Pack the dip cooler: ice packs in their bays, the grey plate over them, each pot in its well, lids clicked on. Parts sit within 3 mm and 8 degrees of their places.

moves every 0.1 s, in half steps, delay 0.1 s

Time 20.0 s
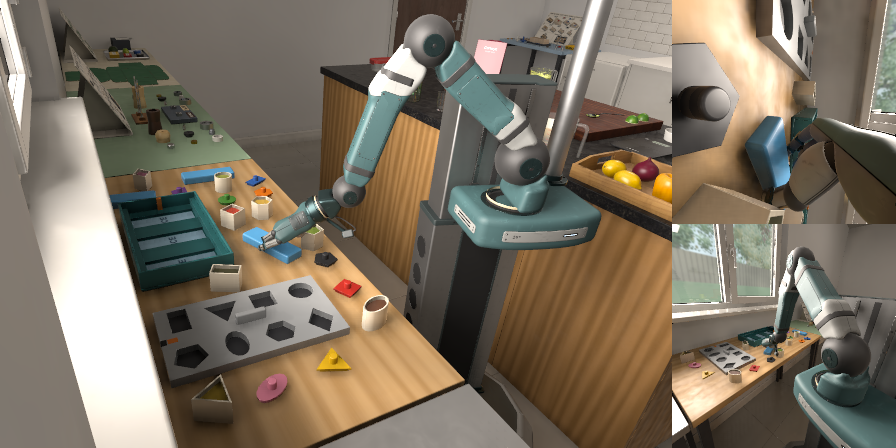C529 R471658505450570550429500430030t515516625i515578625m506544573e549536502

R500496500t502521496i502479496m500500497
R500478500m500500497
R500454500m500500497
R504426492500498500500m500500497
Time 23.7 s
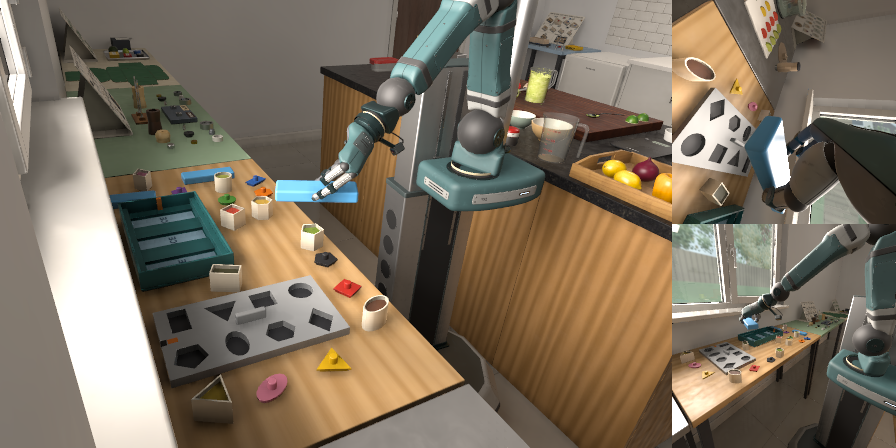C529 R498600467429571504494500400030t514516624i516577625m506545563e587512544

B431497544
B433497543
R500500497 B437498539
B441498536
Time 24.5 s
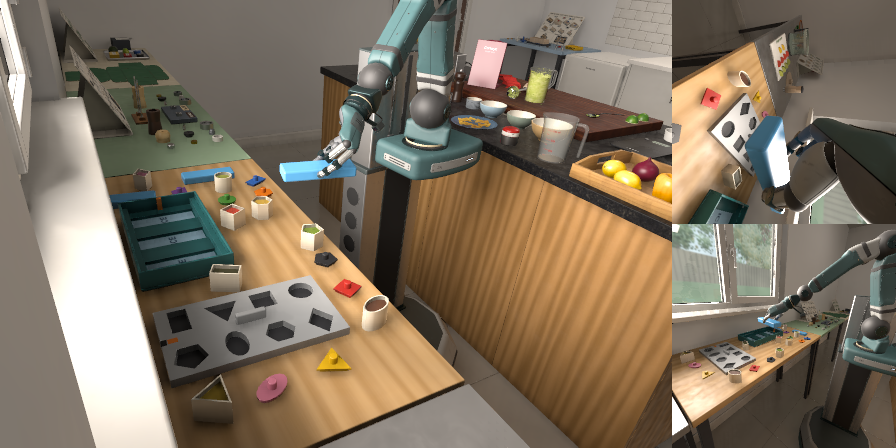C529 R498600493430571487518500402030t514516624i516577625m506545563e566512589

B478499514
R500498500t503521496 B487499508
B494499502
B492499498
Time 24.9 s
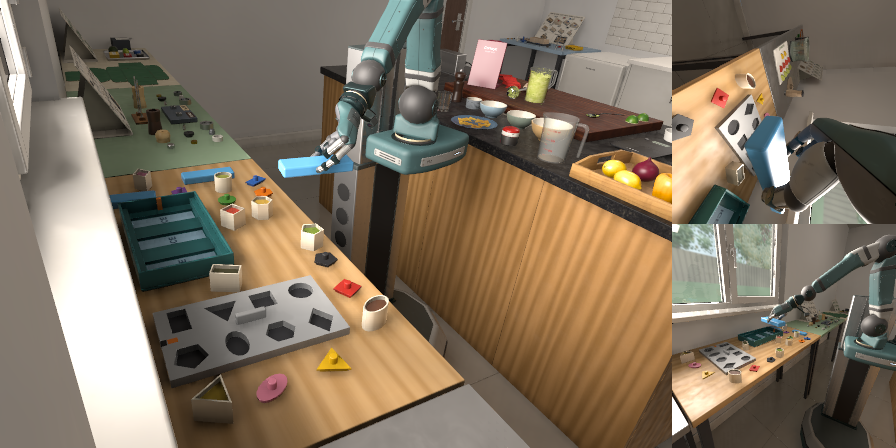C529 R496600499431571484522500402030t515516624i516577625m506545563e561512597

B483500494
B471500487
B461500481
B452501477
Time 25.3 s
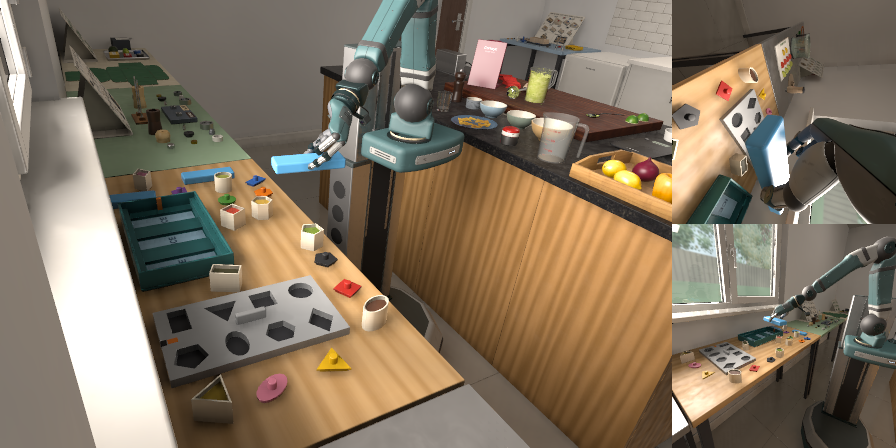C529 R490600505431571486520500402030t516516624i516577625m506545563e556512603

B444501473
B438501472
R498498504 B434502470
B433502468
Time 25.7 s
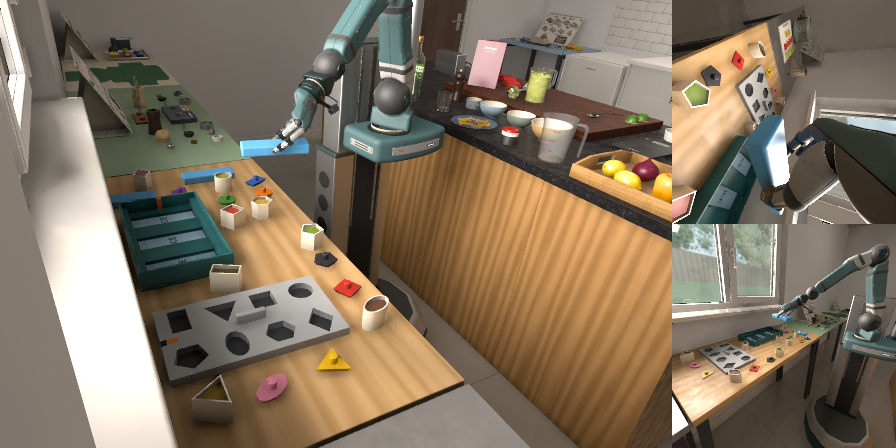C529 R468600528430571490514500401030t516516624i516577625m506545563e541512621

B433502470
B435502471
B439502472
B446502476
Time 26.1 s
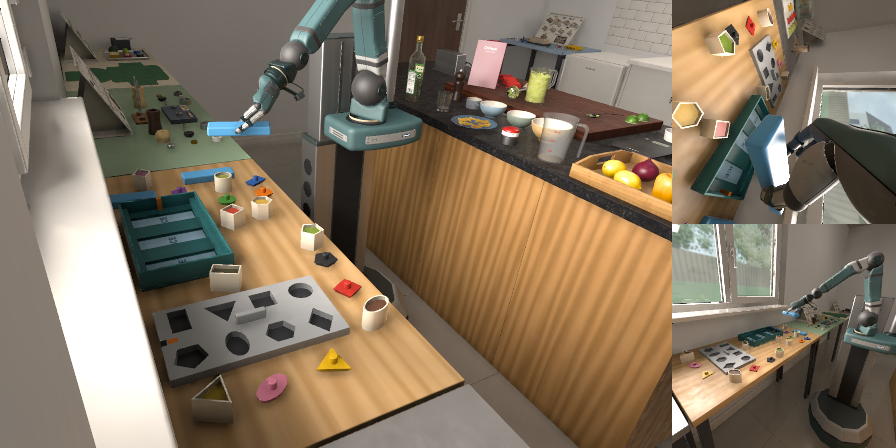C529 R442600559429571497505500400030t516516624i516577625m506545563e523512646

B454501480
R502500499 B463501486
B473501489
B484501493
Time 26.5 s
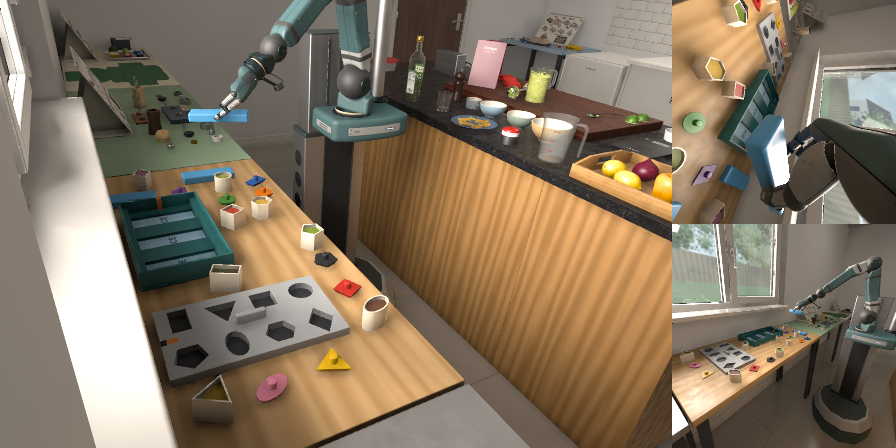C529 R426600583429571501499500400030t516516624i516577625m506545563e512512664

hold
R502500496
hold
hold
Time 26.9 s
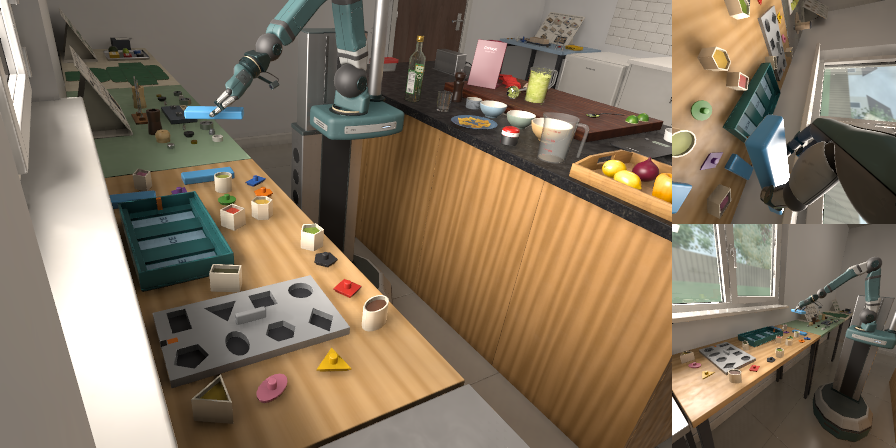C529 R423601587429571502497500400030t516516624i516577625m506545563e510512667

R500498503
hold
hold
hold
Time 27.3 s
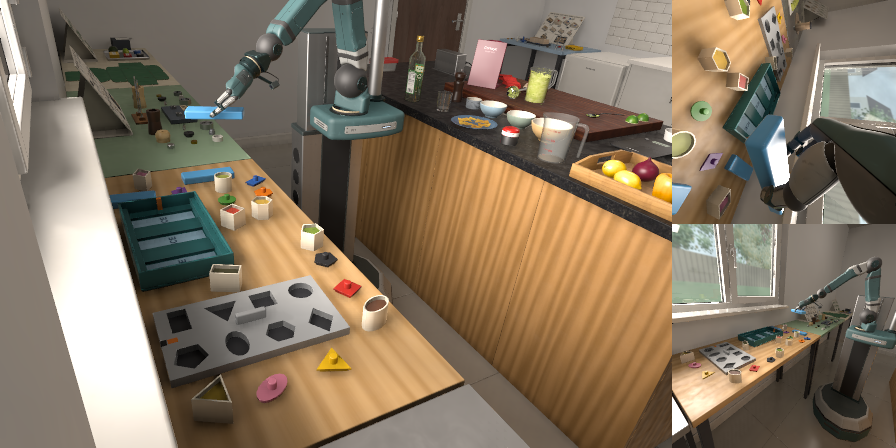C529 R423600587429571502497500400030t516516624i516577625m506545563e510512667

R518498491500496500500 B500500500
R540498480500490500500
R564498469500484500500
R583498457500480500500
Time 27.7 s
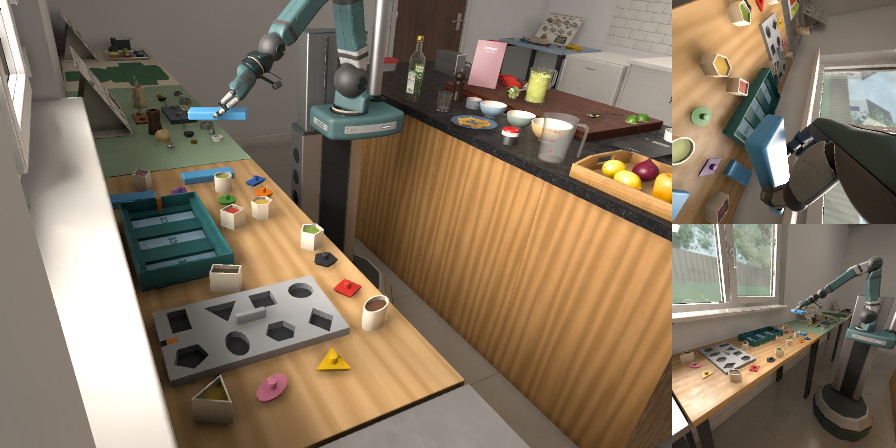C529 R427600585429571499501500400030t516516624i516577625m506545563e511511668

R594500451500478500500
R597500449500476500500
R597498449500476500500
R598498448499476498500
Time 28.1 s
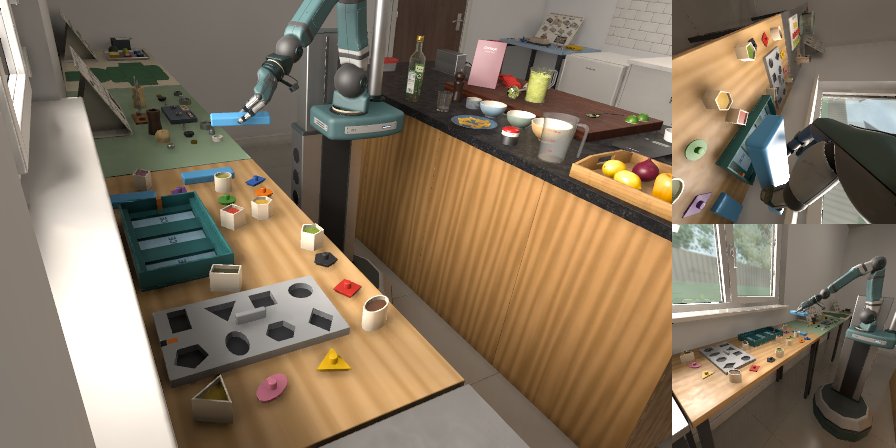C529 R445600575430570488517500401030t516516624i516577625m506545563e515511670

R598500448499476498500
R601500448500476500500
R601498448500474500500
R601498448500476500500
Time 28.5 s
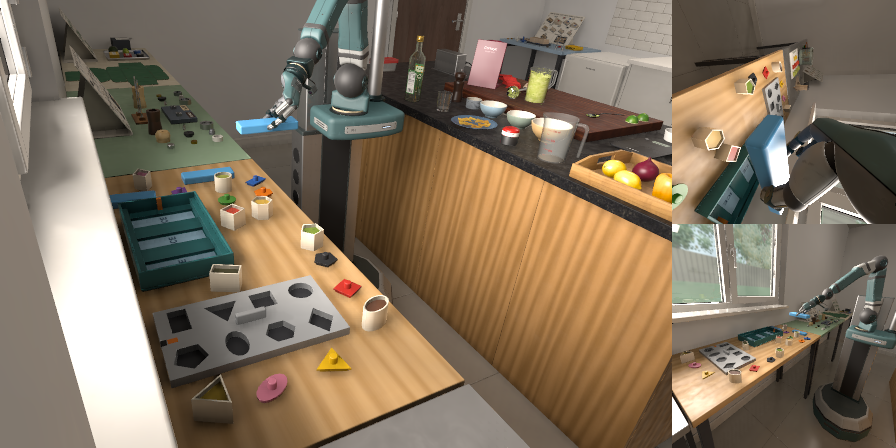C529 R465600564433570476534500406030t516516624i516577625m506545563e517511669

R601500448500476497500
R601500448499476498500t500521496
R601498448499476498500
R601498448500476500500
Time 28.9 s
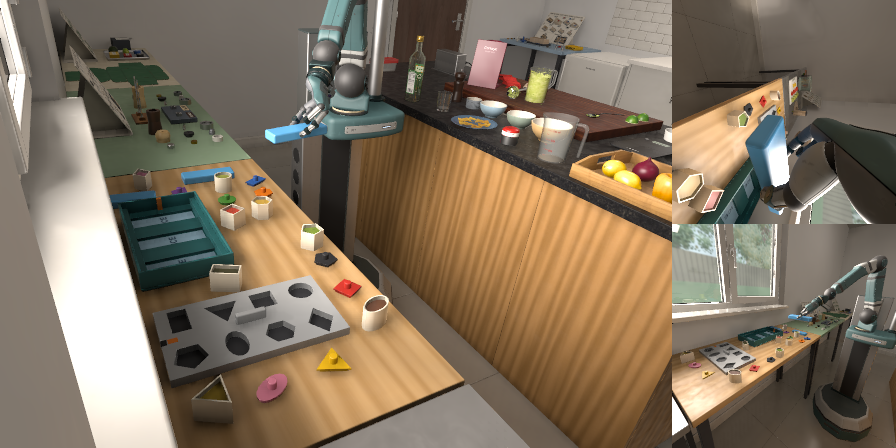C529 R485600553438570465550500413030t516516624i516577625m506545563e518511666

R601498448500478500500
R601498448499478498500
R601498448499480498500
R601500448499480498500
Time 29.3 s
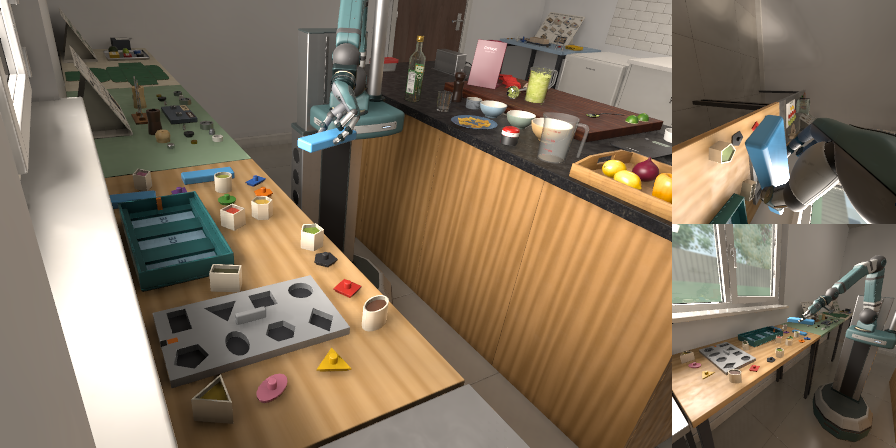C529 R505600541445570456563500422030t516516624i516577625m506545563e520512659

R600500449500480500500
R600498449500480500500
R601498448499482498500
R601498448499484498500
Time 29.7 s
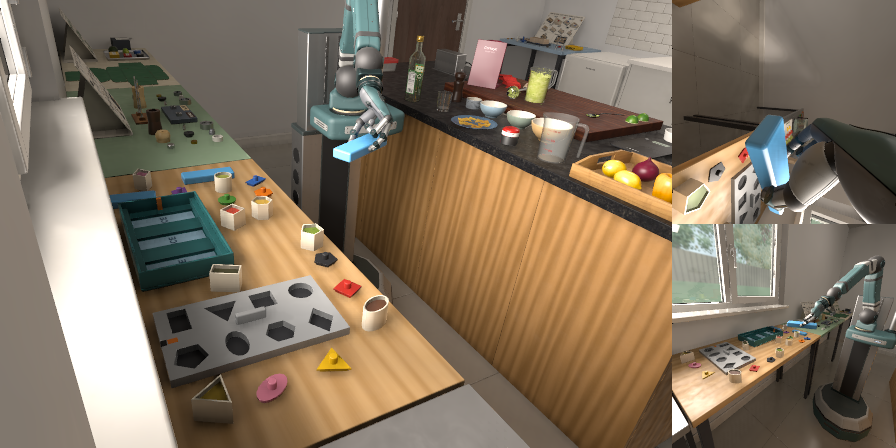C529 R525600530451571448573501432030t516516624i516577625m506545563e523515650

R600498449499484498500
R600498449499484498500
R598498450500484500500
R593498454500486500500
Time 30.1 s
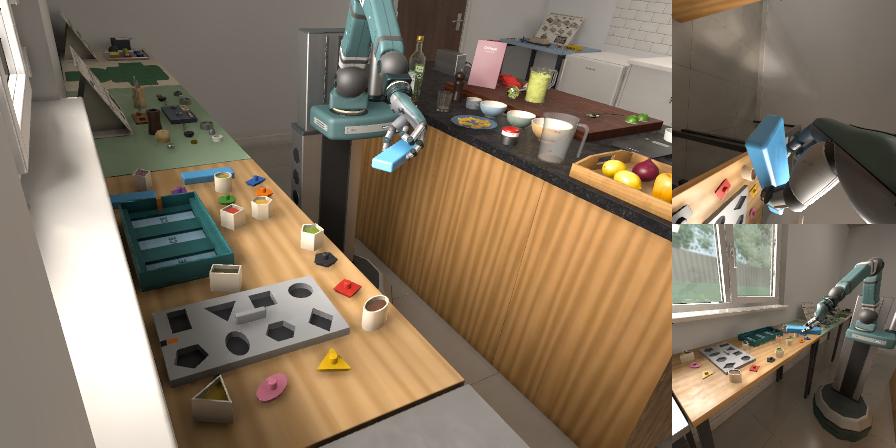C529 R545600518458571443581500441030t516516624i516577625m506545563e528520640

R573498464497490500500
R552498476497492500500
R529498488
hold
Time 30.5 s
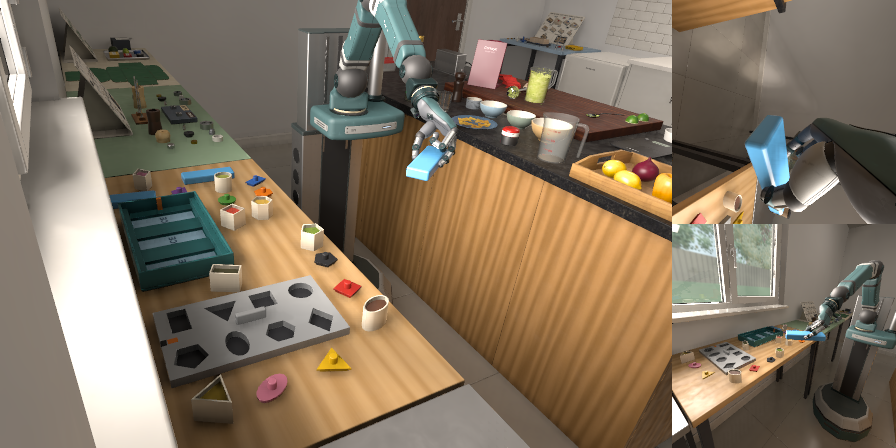C529 R561600510462571440585500447030t516516624i516577625m506545563e533525632

hold
hold
B500500499
B500500489
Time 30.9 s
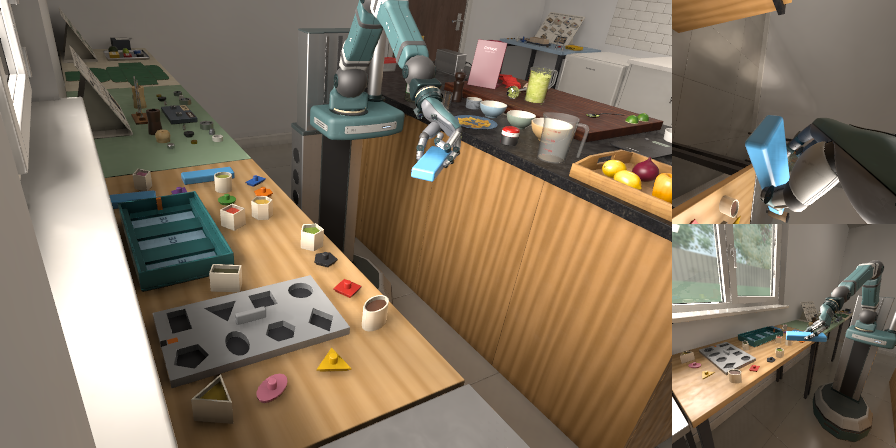C529 R562600509463570439585500448030t516516624i516577625m506545563e534525632

B499500472
R497500500 B498500457
R496500501 B498500455
B499500465
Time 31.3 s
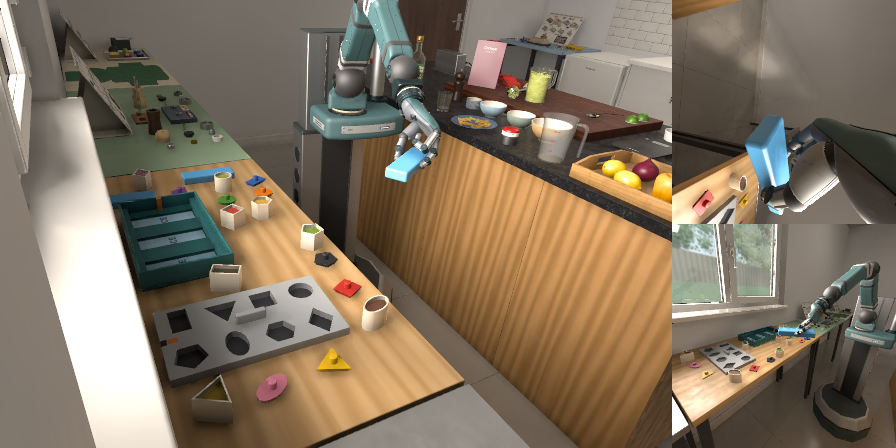C529 R545600506458570443580500440030t516516624i516577625m506545563e529525631

B499500484
R506498501 B494500496
B485500500
R498496504 B474500499
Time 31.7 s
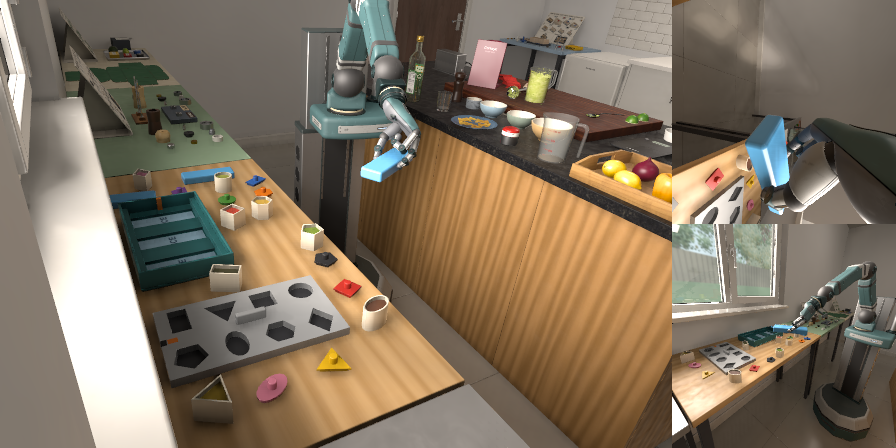C529 R536600506455571445577500437030t516516624i516577625m506545563e525525631

B463500498
B453500496
B445500495
B439500494
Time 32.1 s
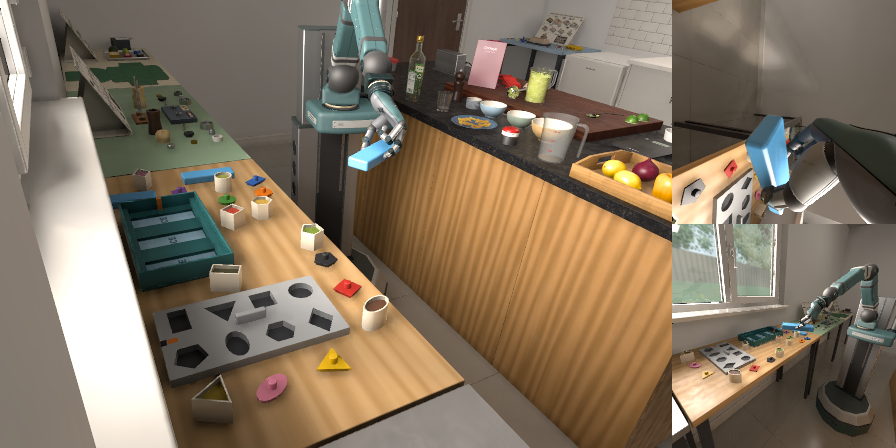C529 R529600523455571446577500436030t516516624i516577625m506545563e520525645

B435500494
B433500493
B433500493
B434501492
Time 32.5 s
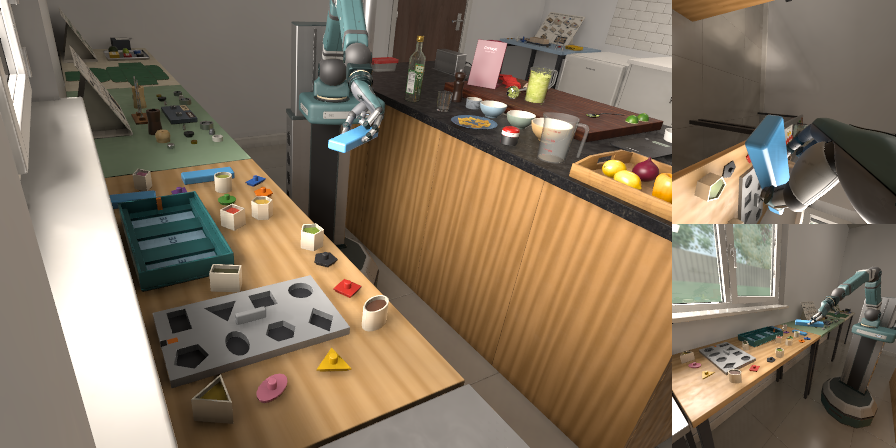C529 R518600549454570446576500435030t516516624i516577625m506545563e511525672

B438501493
B443500495
B450500497
B459500496
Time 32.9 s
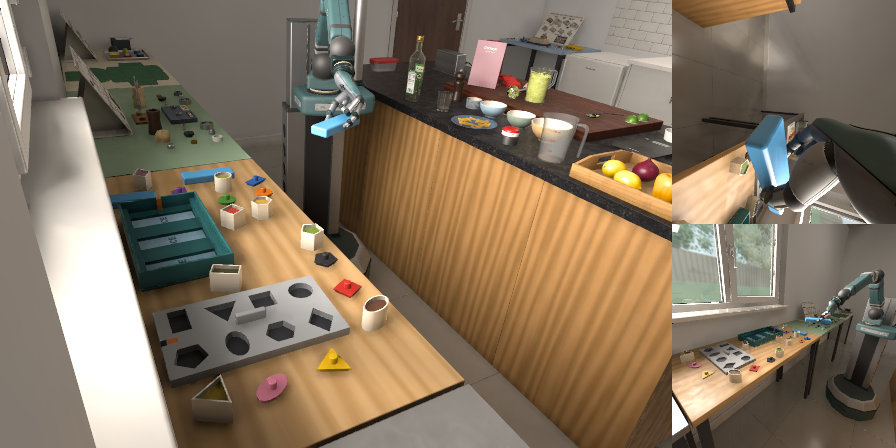C529 R507600574453570447575500433030t516516624i516577625m506545563e503525697

B468500496
B479500498
B490500499
B499500495
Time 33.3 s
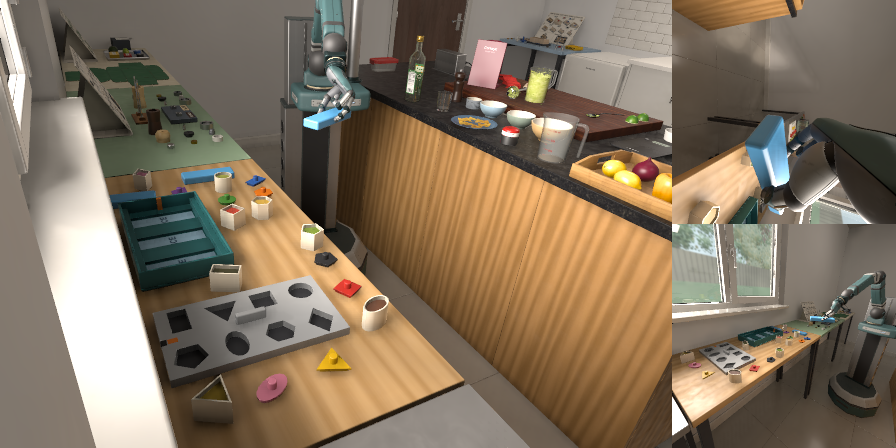C529 R502599586452570447574500433030t516516624i516577625m506545563e498525711

B505500486
B509500473
R497498500 B513500461
R497500500 B516499450
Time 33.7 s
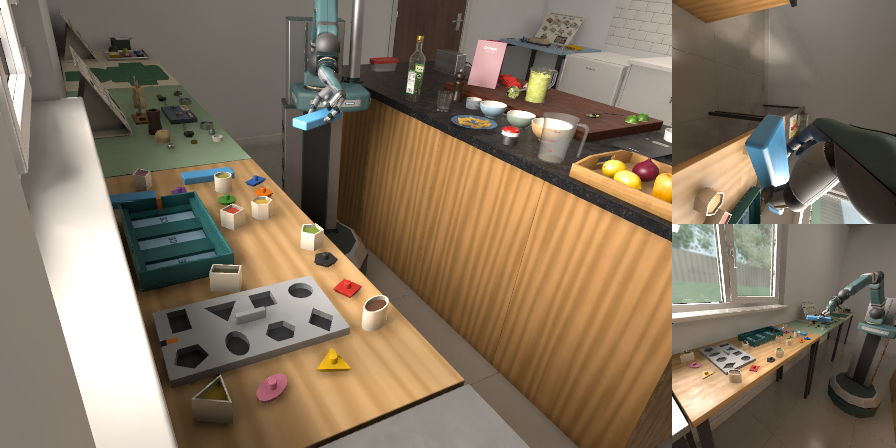C529 R493600583449570450570500429030t516516624i516577625m506545563e496525710

B518499442
R497500500 B520499435
B523499429
B525498423
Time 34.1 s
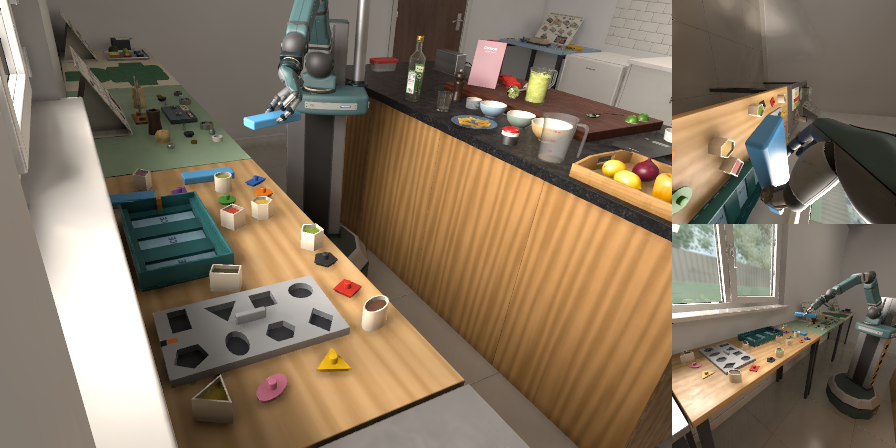C529 R460600578441570460556500417030t516516624i516577625m506545563e486525702

R499500498 B525498420
B524498421
B524498424
B524498427
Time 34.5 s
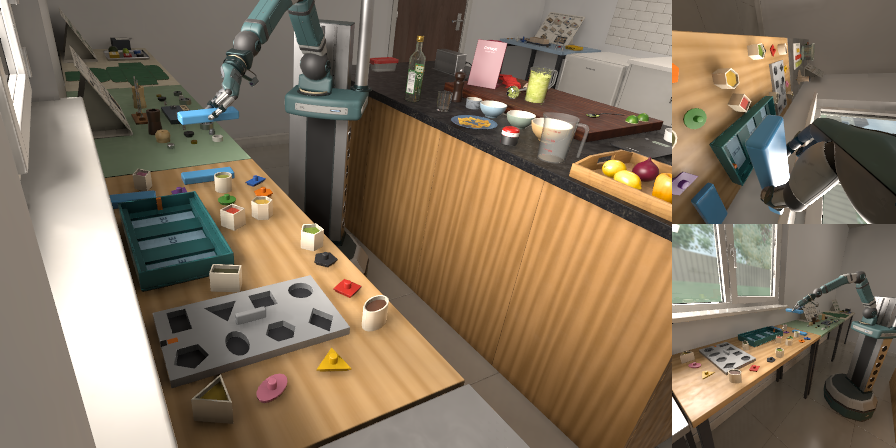C529 R415600580433570475535500406030t516516624i516577625m506545563e471525695

B522498432
B519499439
B516499449
B514499458
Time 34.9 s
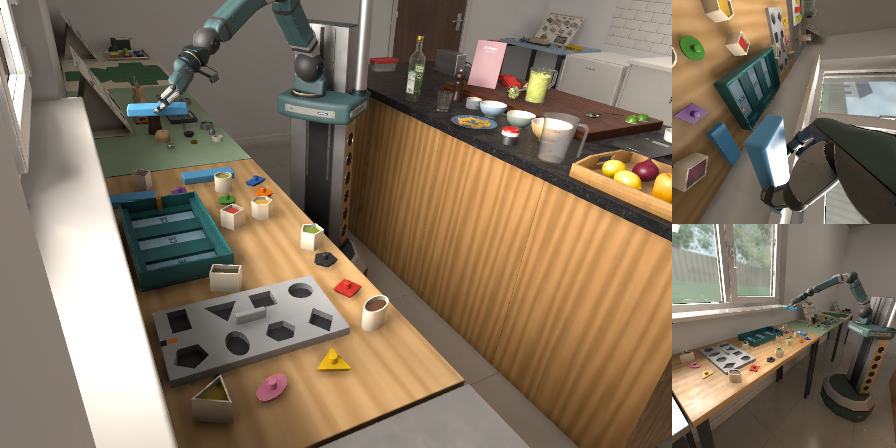C529 R380600590430570489516500401030t516516624i516577625m506545563e457525691

R503498500 B510499468
B506500480
B503500491
R503496500
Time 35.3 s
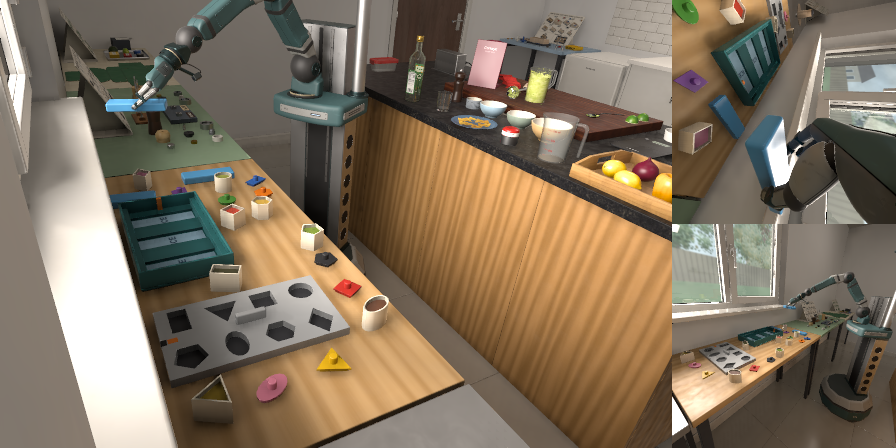C529 R367600596429570494508500400030t516516624i516577625m506545563e450525690

hold
R500500500
hold
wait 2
R509508486500498500500
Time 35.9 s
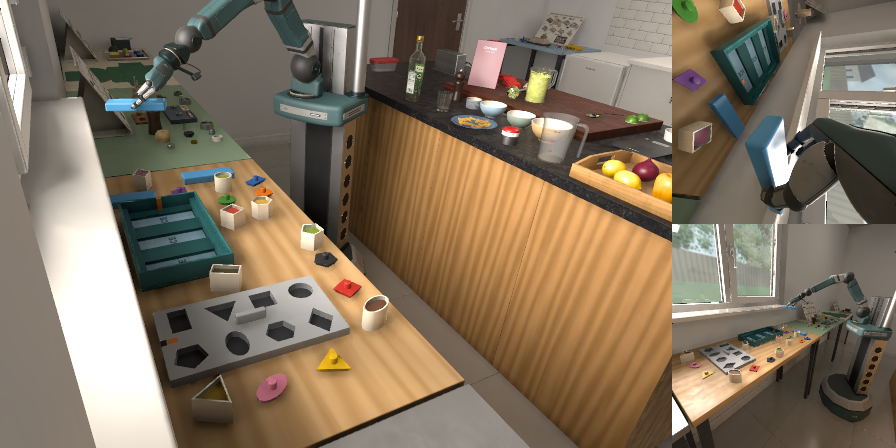C529 R366600595429570494508500400030t516516624i516577625m506545563e449525690

R519520465500494500500
R531536441500490500500
R539546425500488500500
R544550419498486501500
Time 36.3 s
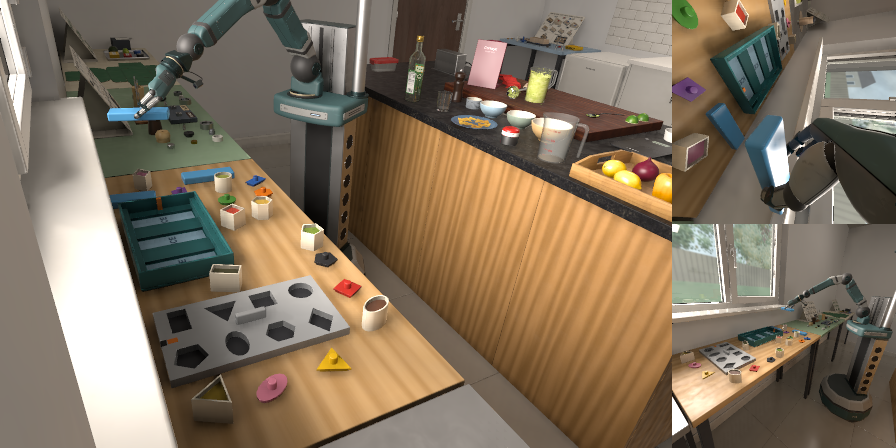C529 R371606586430571491513500401030t516516624i516577625m506545563e448528686

R547552416498486501500
R549552415500486500500
R547550414500488500500
R547552414498488501500
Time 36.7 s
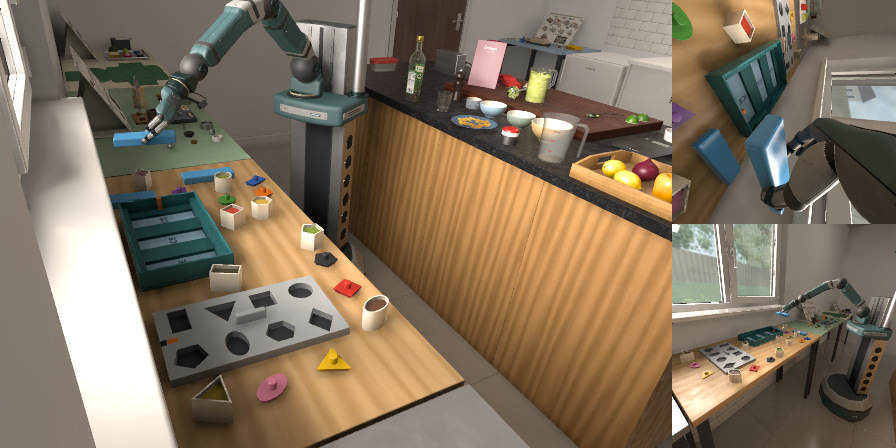C529 R380617568431571484522501403030t516516624i516577625m506545563e447538674

R549552412498488501500
R550552414498488501500
R549552415498488501500
R545554420498490501500
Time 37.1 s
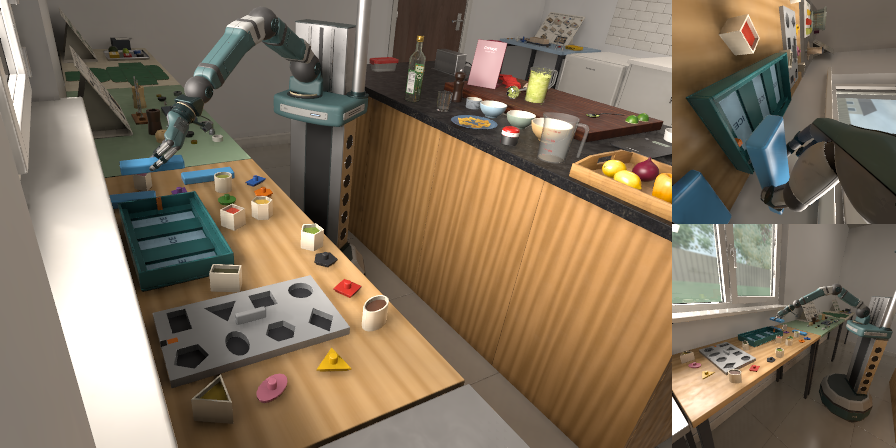C529 R389628550432570478531500405030t516516624i516577625m506545563e448551662

R541554426498490501500
R534552442498492501500
R525548461
R514544479
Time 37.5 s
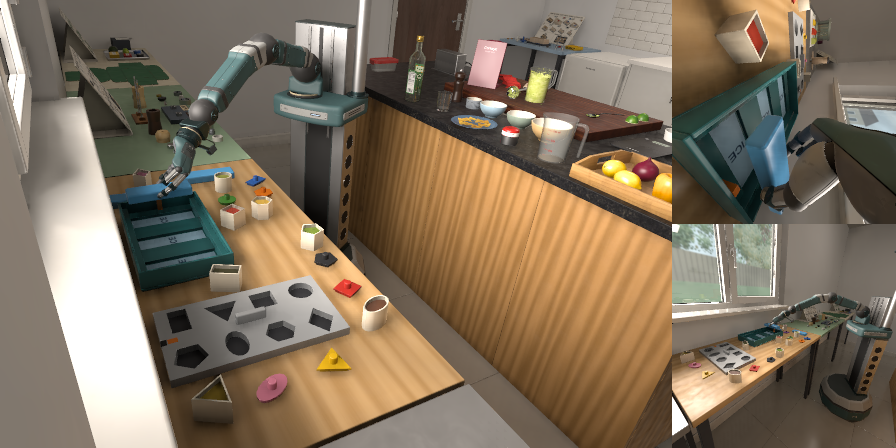C529 R396640535434570474537500407030t516516624i516577625m506545563e449569653

R508540491
R505524496500500500500
hold
hold
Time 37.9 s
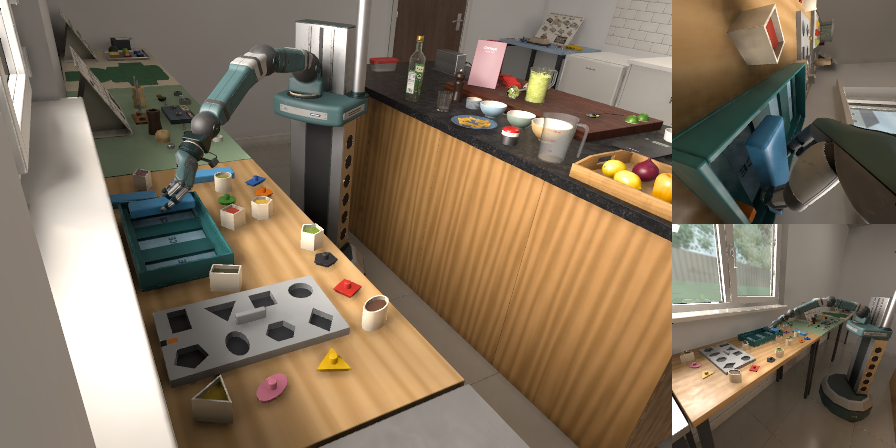C529 R397647533434570473537500407030t516516624i516577625m506545563e449577650

R500498500498500501500
hold
hold
Rt502520496i501479496
hold
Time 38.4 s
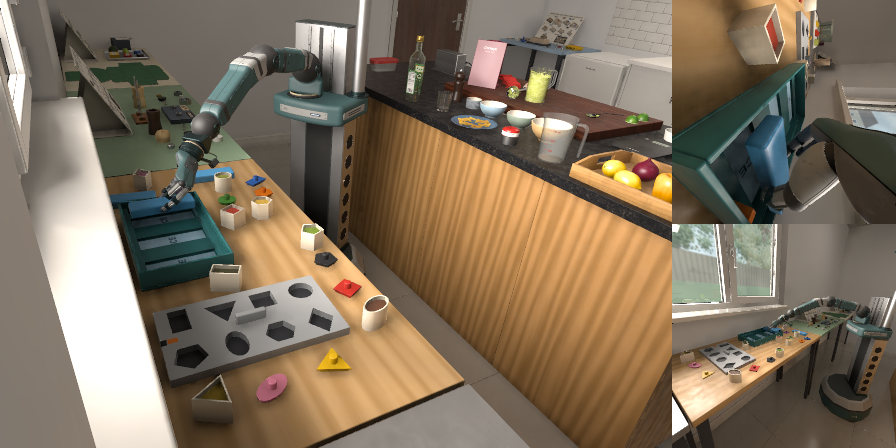C529 R397647533434570473537500407030t516516624i516577625m506545563e449577650

hold
R498506501
R497512502
R497516502497500500500
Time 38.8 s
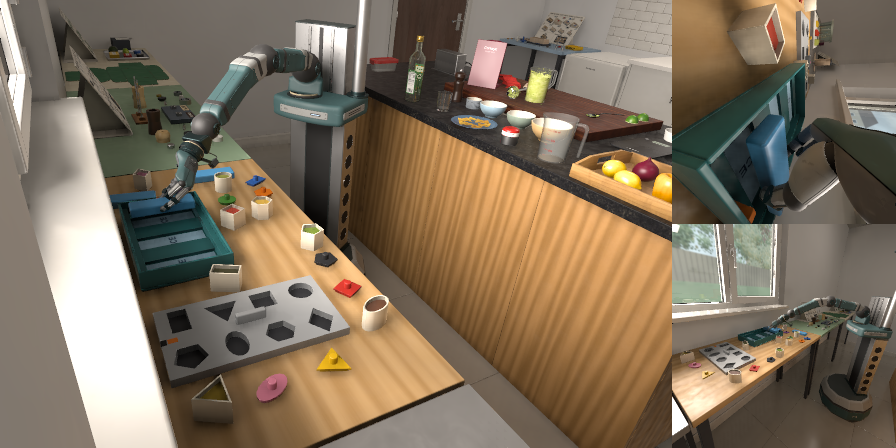C529 R397647533434570473537500407030t517516624i515577625m506545563e449577650

R498514501t499521496
R500516500500500500500
R500520500
R500524500
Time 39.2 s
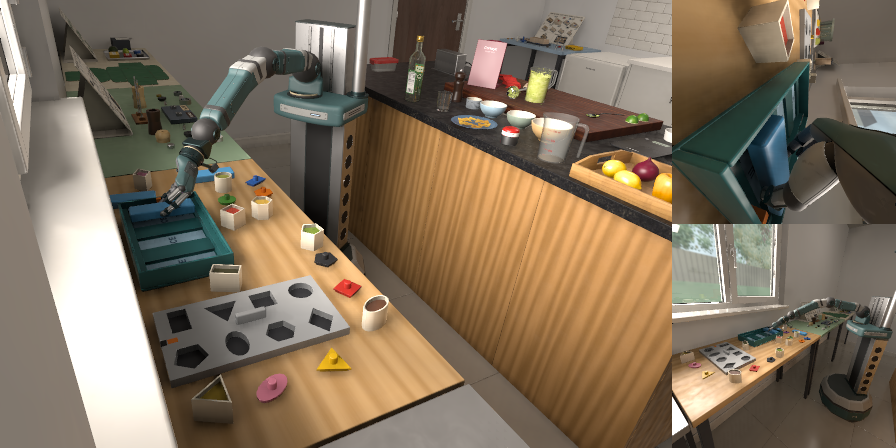C529 R397651533434570473537499407030t516516624i515577625m506545563e449579650

R500520500
R500510500
hold
hold
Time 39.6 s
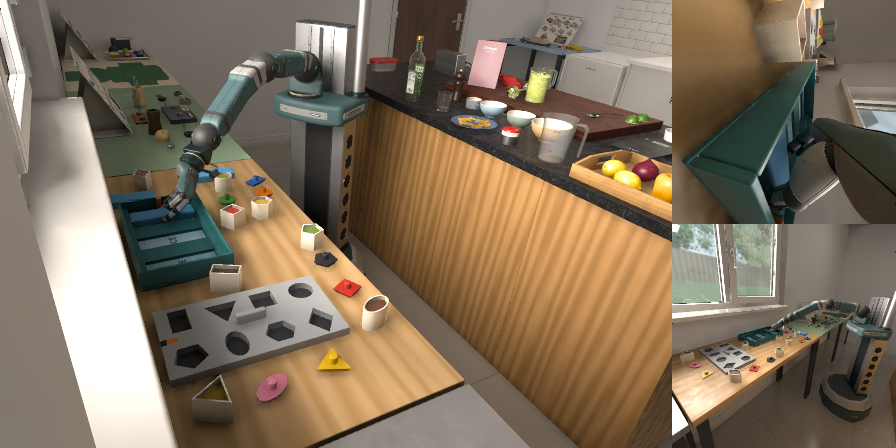C529 R397655533434570473537499407030t516516624i515578625m506545563e449582649

Rt500515498i502484498
Rt500505500i501495500
Rt500499500i500501500
Rt500497500i499503500
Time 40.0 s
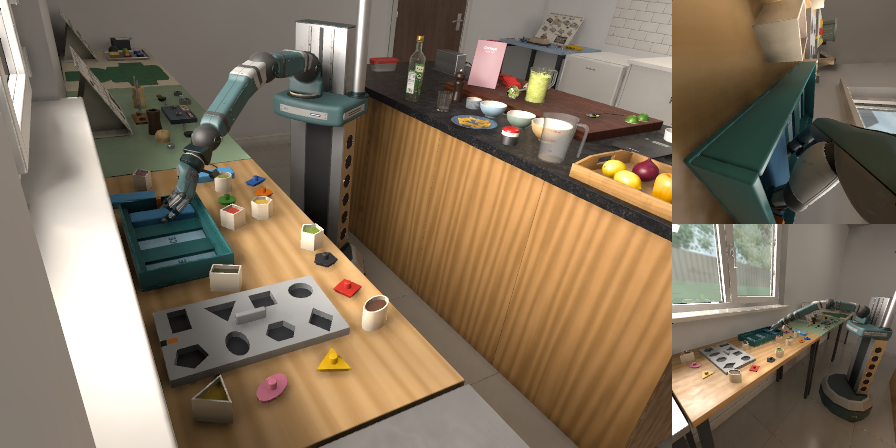C529 R397655533434570473537499407031t515516624i515578626m506545563e448582649

Rt500495500i499505500
Rt500494500i500505500m500499505
Rt500496500m500498507
Ri500501500m500498507
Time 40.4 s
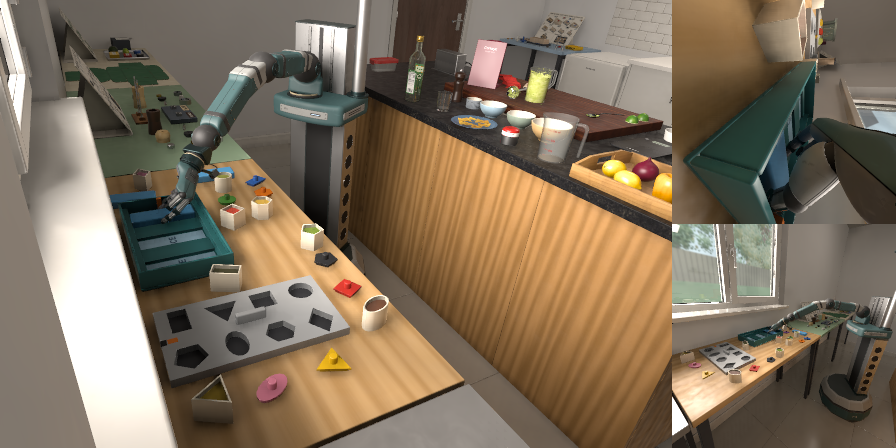C529 R397655533434570473537499407038t515511625i514583626m506544564e448582649

Rm500500506
Rm500501505
R500498500
R500482500
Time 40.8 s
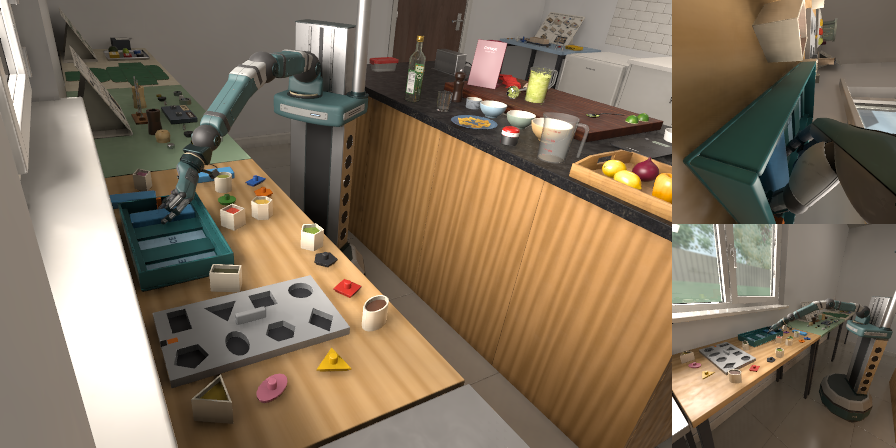C529 R397655533434570473537499407039t515510624i515584626m506543573e448582649

R498462501
R492440506500502500500i501500500
R481426515t500497500i501502500
R457440533500506500500
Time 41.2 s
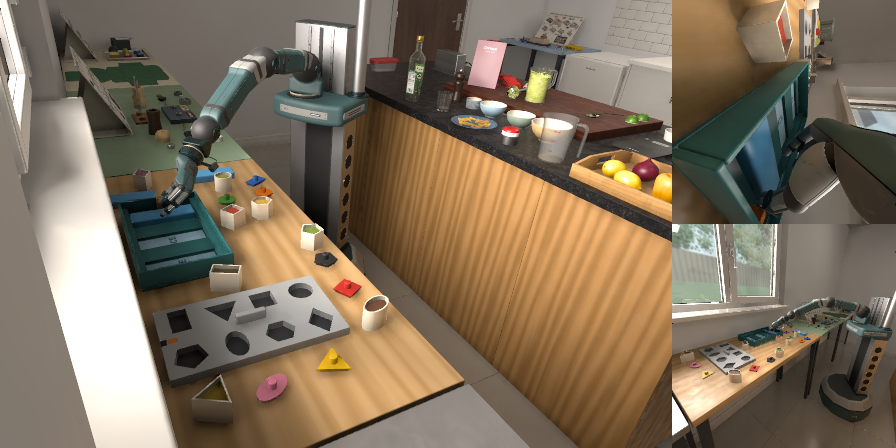C529 R396648534433570473537499407038t516511625i515584626m506544574e449577650

R434466548501510502500
R420488556500512503500
R416496559500512503500
R419502559501512502500
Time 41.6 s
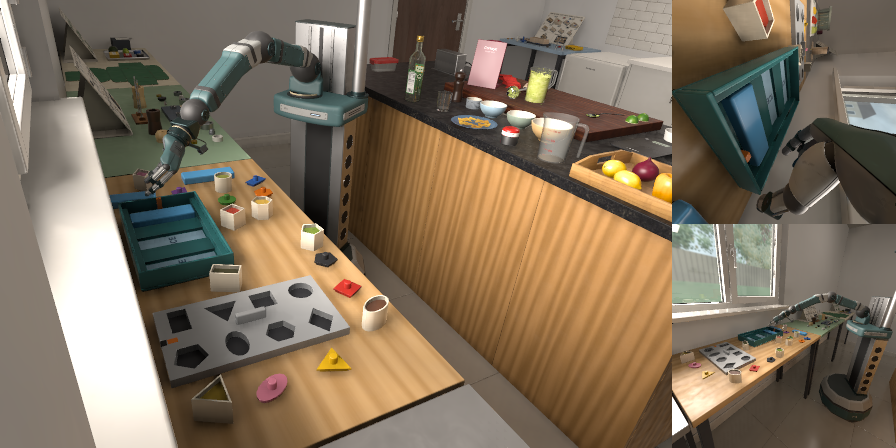C529 R384639543431569477531499405043t515507625i516586626m506544574e444567655

R421510558501512502500
R429528552501512502500
R443544541501510502500
R467548523
